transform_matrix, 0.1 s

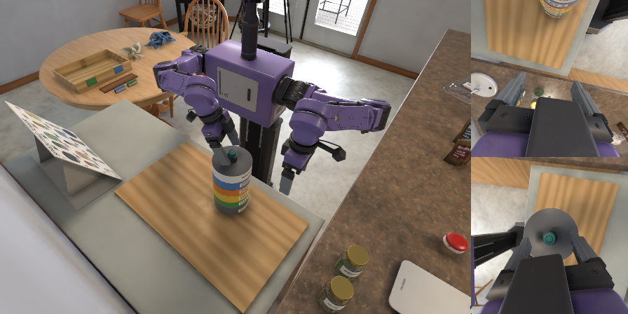R 459 203 283, -11 40 -91, 97 26 0, 80. L 447 409 293, 0 0 -100, -100 0 0, 94. Base. Camera 930 533 878, -57 -38 -73, -57 82 2
right matrix: -0.234 0.966 -0.106 0.459 0.880 0.257 0.400 0.203 0.413 0.001 -0.911 0.283; gripper: 0.080
left matrix: 0.003 -1.000 0.000 0.447 -1.000 -0.003 0.001 0.409 -0.001 0.000 -1.000 0.293; gripper: 0.094
base: 0.000 0.000 0.000

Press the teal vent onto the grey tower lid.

right matrix: -0.234 0.967 -0.105 0.458 0.880 0.256 0.400 0.202 0.413 0.001 -0.911 0.283; gripper: 0.094
